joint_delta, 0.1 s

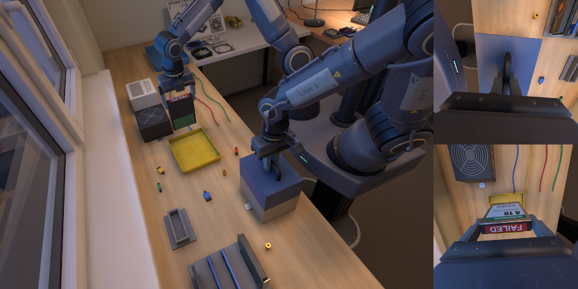R joints 17 26 14 96 -38 62 -78, 473 -323 239, 1 -12 -99, -100 -4 0, 101. L joints -17 29 16 126 -37 44 -27, 315 65 187, 0 0 -100, 100 0 0, 13. Torso joints 551. Base. Camera 603 446 751, -22 -67 -71, -91 40 -9

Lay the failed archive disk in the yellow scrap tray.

R409560448551368472672490 L500501500500500500500538 B500500500
